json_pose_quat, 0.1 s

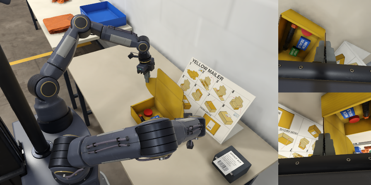R 590 -172 165, 33 63 -70, -89 46 -1, 2. L 589 158 190, 7 -13 -99, 88 47 1, 2. Base. Camera 71 -668 972, 36 65 -67, 87 -49 0
{"right": {"position": [0.590, -0.172, 0.165], "rotation": [0.332, -0.480, 0.788, 0.196], "gripper": 0.002}, "left": {"position": [0.589, 0.158, 0.190], "rotation": [0.065, 0.513, 0.855, -0.035], "gripper": 0.002}, "base": [0.000, 0.000, 0.000]}

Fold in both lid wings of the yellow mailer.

{"right": {"position": [0.583, -0.165, 0.166], "rotation": [0.352, -0.414, 0.823, 0.167], "gripper": 0.000}, "left": {"position": [0.582, 0.152, 0.189], "rotation": [0.071, 0.436, 0.896, -0.029], "gripper": 0.000}}
